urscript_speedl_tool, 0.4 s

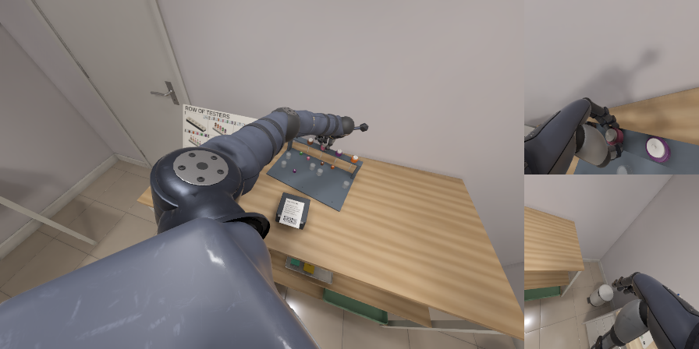R 468 199 -326, 0 100 0, 89 0 46, 96, tips 15 -12 123, 21 106 124, 4 106 125, -13 107 122, -28 104 102. L 310 601 672, 0 100 0, 11 0 -99, 22, tips 15 -27 124, 24 -63 126, 6 -64 125, -10 -40 65, -21 -39 59. Base. Head 63 51. Camera 724, 0 77 63, 100 0 0

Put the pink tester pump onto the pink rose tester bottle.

speedl(in_tool([0.000, 0.000, 0.000, 0.00, 0.00, 0.00]), a=5) # right
rq_move(0) # right
set_thumb([0.000, 0.000, 0.000]) # right
set_index([0.000, 0.000, 0.000]) # right
set_middle([0.000, 0.000, 0.000]) # right
set_ring([0.000, 0.000, 0.000]) # right
set_little([0.000, 0.000, 0.000]) # right
speedl(in_tool([0.001, -0.001, -0.047, 0.00, 0.00, 0.00]), a=5) # left
rq_move(240) # left
set_thumb([0.000, -0.002, -0.001]) # left
set_index([-0.001, 0.006, -0.001]) # left
set_middle([0.000, 0.006, -0.002]) # left
set_ring([0.000, 0.000, -0.006]) # left
set_little([0.002, -0.001, -0.005]) # left
set_base([0.000, 0.000, 0.000])
set_head([0.00, 0.00])
